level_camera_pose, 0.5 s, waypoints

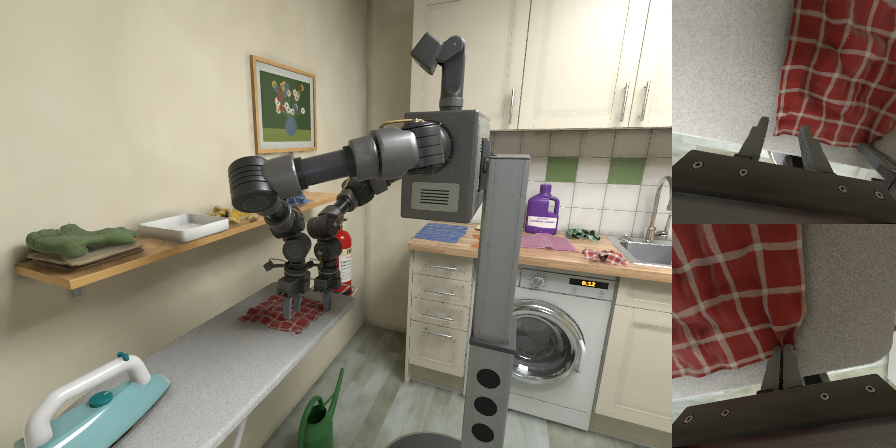R -35 559 1127, -3 100 2, 44 0 90, 2. L -137 502 983, -11 99 5, 44 0 90, 42. Base. Camera 1451, 0 23 97, 100 1 0
R491640532497600502544500590002 L466626496489599505544500590042 B500500500

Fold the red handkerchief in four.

R491640532497600502544500590000 L471627493494600503544500590042
